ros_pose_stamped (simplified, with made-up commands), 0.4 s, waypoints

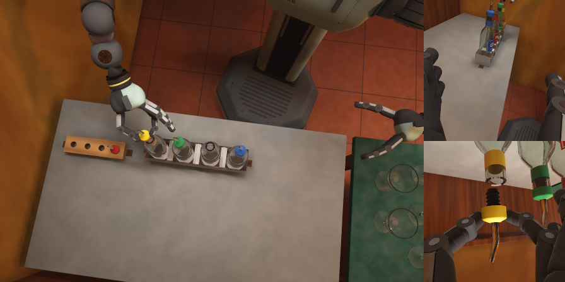R 612 -274 278, 54 55 -64, -72 69 0, 23, tips 0 -21 144, 23 78 145, 0 19 146, -23 78 145. L 343 287 254, 47 -85 -22, -86 -50 9, 126, tips 0 76 145, 23 -74 147, 0 -74 147, -23 -74 147. Base. Camera 718 -20 1169, -18 -8 -98, -41 91 0
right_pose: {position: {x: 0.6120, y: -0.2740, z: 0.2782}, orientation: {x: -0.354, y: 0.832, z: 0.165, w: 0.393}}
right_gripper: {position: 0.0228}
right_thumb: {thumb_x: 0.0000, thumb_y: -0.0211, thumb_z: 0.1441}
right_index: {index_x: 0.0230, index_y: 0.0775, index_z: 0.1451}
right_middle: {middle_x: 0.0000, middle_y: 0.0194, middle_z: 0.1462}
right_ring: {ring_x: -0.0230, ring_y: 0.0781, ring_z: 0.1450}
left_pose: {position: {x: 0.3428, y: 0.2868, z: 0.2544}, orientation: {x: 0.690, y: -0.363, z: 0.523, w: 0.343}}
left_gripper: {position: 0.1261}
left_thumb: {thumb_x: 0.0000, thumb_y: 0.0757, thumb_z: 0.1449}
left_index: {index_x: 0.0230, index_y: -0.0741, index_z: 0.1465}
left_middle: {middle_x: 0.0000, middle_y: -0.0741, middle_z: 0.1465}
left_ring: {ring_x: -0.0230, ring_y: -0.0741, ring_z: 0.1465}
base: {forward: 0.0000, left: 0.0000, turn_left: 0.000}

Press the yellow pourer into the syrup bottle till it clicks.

right_pose: {position: {x: 0.6102, y: -0.2683, z: 0.2791}, orientation: {x: -0.356, y: 0.831, z: 0.171, w: 0.392}}
right_gripper: {position: 0.0078}
right_thumb: {thumb_x: 0.0000, thumb_y: 0.0062, thumb_z: 0.1301}
right_index: {index_x: 0.0230, index_y: 0.0775, index_z: 0.1445}
right_middle: {middle_x: 0.0000, middle_y: -0.0223, middle_z: 0.1207}
right_ring: {ring_x: -0.0230, ring_y: 0.0777, ring_z: 0.1452}
left_pose: {position: {x: 0.3428, y: 0.2865, z: 0.2548}, orientation: {x: 0.690, y: -0.364, z: 0.523, w: 0.343}}
base: {forward: 0.0002, left: 0.0001, turn_left: 0.000}
